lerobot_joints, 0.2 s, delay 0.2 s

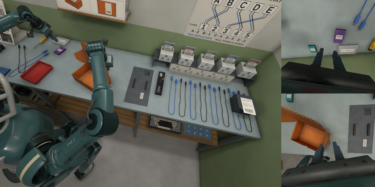R joints 133 25 -111 81 -55 76 12, 518 -73 214, 26 22 -94, 63 -78 -1, 30. L joints 136 61 -123 83 -77 83 17, 526 426 152, 33 1 -94, -1 100 1, 30. Torso joints 247. Base. Camera 210 -493 779, 46 25 -86, 59 -81 8
{"right_j1.pos": 133.5, "right_j2.pos": 24.5, "right_j3.pos": -111.3, "right_j4.pos": 81.0, "right_j5.pos": -55.0, "right_j6.pos": 76.1, "right_j7.pos": 12.4, "right_grip.pos": 27, "left_j1.pos": 135.9, "left_j2.pos": 61.1, "left_j3.pos": -122.6, "left_j4.pos": 82.6, "left_j5.pos": -77.0, "left_j6.pos": 83.2, "left_j7.pos": 17.2, "left_grip.pos": 27, "t1.pos": 247.4, "forward.pos": 0.0, "left.pos": 0.0, "turn_left.pos": 0.0}

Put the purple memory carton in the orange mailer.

{"right_j1.pos": 133.5, "right_j2.pos": 24.6, "right_j3.pos": -111.3, "right_j4.pos": 80.9, "right_j5.pos": -55.0, "right_j6.pos": 76.2, "right_j7.pos": 12.4, "right_grip.pos": 27, "left_j1.pos": 132.0, "left_j2.pos": 65.3, "left_j3.pos": -124.0, "left_j4.pos": 81.2, "left_j5.pos": -81.9, "left_j6.pos": 78.9, "left_j7.pos": 19.8, "left_grip.pos": 27, "t1.pos": 247.1, "forward.pos": 0.0, "left.pos": 0.0, "turn_left.pos": 0.0}
